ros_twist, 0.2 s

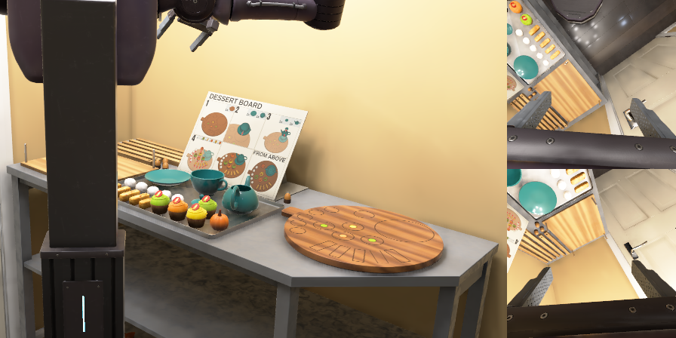R 442 -212 479, 45 52 -73, -46 83 31, 110. L 513 189 591, 0 0 -100, 0 100 0, 110. Base. Camera -1384 -116 665, 94 -17 -29, -16 -99 5

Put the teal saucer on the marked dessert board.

right_twist: {linear: {x: 0.010, y: 0.105, z: -0.002}, angular: {x: 0.25, y: -0.29, z: 0.18}}
right_gripper: {position: 0.110}
left_twist: {linear: {x: 0.000, y: 0.000, z: 0.000}, angular: {x: 0.00, y: 0.00, z: 0.00}}
left_gripper: {position: 0.110}
cmd_vel: {linear: {x: 0.000, y: 0.000}, angular: {z: 0.00}}
